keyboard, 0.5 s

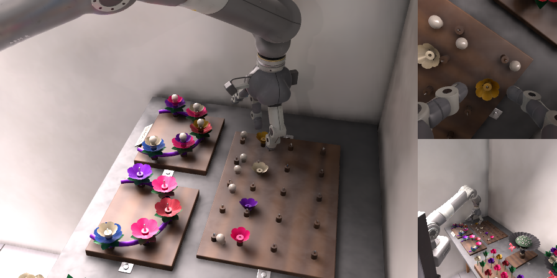R 128 710 954, -1 100 2, -29 -2 96, 56, tips 0 -41 176, 30 125 157, 0 38 178, -30 125 157. Base. Camera 1565, 0 61 79, 100 0 0

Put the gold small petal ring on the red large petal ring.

> f7 x25 thumb 0 14 0 middle 0 -12 0
